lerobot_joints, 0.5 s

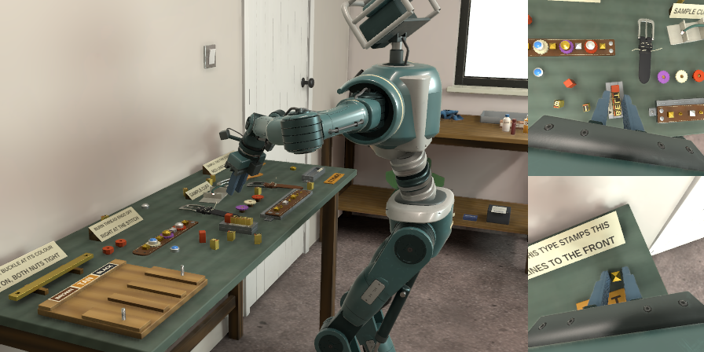R joints 55 37 -44 45 -128 53 7, 680 -442 17, 55 -5 -83, -12 -99 -2, 23. L joints 90 82 -101 133 -115 63 43, 399 290 125, 42 -11 -90, -25 -97 0, 23. Torso joints 403. Base. Camera -356 1813 632, 39 -88 -27, -92 -40 0
{"right_j1.pos": 55.0, "right_j2.pos": 37.1, "right_j3.pos": -43.7, "right_j4.pos": 45.5, "right_j5.pos": -127.8, "right_j6.pos": 52.5, "right_j7.pos": 6.6, "right_grip.pos": 21, "left_j1.pos": 90.2, "left_j2.pos": 82.0, "left_j3.pos": -100.6, "left_j4.pos": 133.4, "left_j5.pos": -114.5, "left_j6.pos": 62.7, "left_j7.pos": 42.9, "left_grip.pos": 20, "t1.pos": 402.8, "forward.pos": 0.0, "left.pos": 0.0, "turn_left.pos": 0.0}

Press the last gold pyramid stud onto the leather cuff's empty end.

{"right_j1.pos": 55.0, "right_j2.pos": 37.1, "right_j3.pos": -43.7, "right_j4.pos": 45.4, "right_j5.pos": -127.8, "right_j6.pos": 52.5, "right_j7.pos": 6.6, "right_grip.pos": 0, "left_j1.pos": 90.2, "left_j2.pos": 82.0, "left_j3.pos": -100.6, "left_j4.pos": 133.4, "left_j5.pos": -114.5, "left_j6.pos": 62.7, "left_j7.pos": 42.9, "left_grip.pos": 20, "t1.pos": 402.8, "forward.pos": 0.0, "left.pos": 0.0, "turn_left.pos": 0.0}
